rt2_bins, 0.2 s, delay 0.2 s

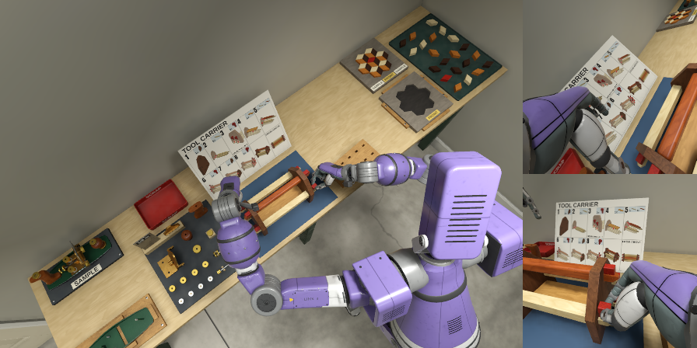R 473 172 121, -14 56 -81, 97 22 -1, 1, tips 16 36 123, 17 58 125, 6 45 63, -10 43 56. L 514 464 243, 0 0 -100, -97 26 0, 60, tips 15 4 124, 15 -98 125, 6 -43 74, -10 -40 66. Base. Camera 119 443 1349, 36 -7 -93, -37 -92 -8

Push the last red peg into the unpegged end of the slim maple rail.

0 127 129 122 121 126 128 255 128 128 128 128 128 128 128 128 128 128 128 128 128 128 128 128 128 128 97 128 128 128 128 128 128 128 128 128 128 128 128 128 128 128
